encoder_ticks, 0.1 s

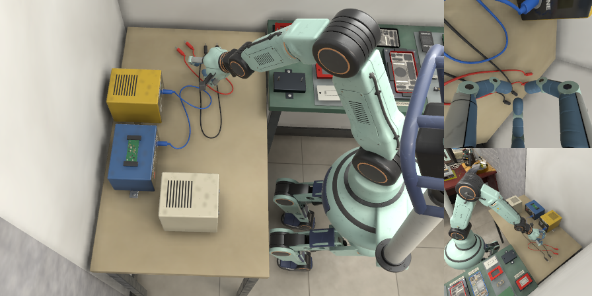R joints 28 16 120 7 -8 22, 481 -284 880, 56 -38 -74, 38 -67 63, 24, tips 0 -20 133, 18 10 133, -18 10 133. Torso joints 163. Base. Camera 324 506 1995, 4 -42 -91, -99 -15 3
2362,2229,3411,2124,1963,2297,24,0,-20,133,18,10,133,-18,10,133,163,0,0,2048

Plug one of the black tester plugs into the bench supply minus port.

2412,2269,3271,2119,2196,2373,24,0,-20,133,17,10,132,-18,10,132,163,0,0,2048
